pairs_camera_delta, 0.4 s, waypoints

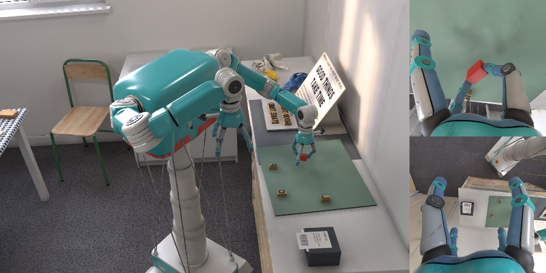R 86 15 1345, 7 81 59, 63 -49 60, 126, tips 0 -73 123, 72 0 123, 0 72 123, -72 0 123. L 446 82 1919, 4 85 53, 88 22 -41, 35, tips 0 23 123, 91 0 112, 0 -25 124, -90 0 113. Base. Camera 1288, -8 -81 -58

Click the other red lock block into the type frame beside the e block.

R: position x=+0 y=+0 z=+0 | L: position x=-1 y=-5 z=+2 rotation rx=+0.1 ry=+0.0 rz=+0.1 grip=-15 thumb thumb_x=+0 thumb_y=-2 thumb_z=-1 index index_x=-1 index_y=+0 index_z=+1 middle middle_x=+0 middle_y=+4 middle_z=-1 ring ring_x=+0 ring_y=+0 ring_z=+0 | base forward=+0 left=+0 turn_left=+0.0
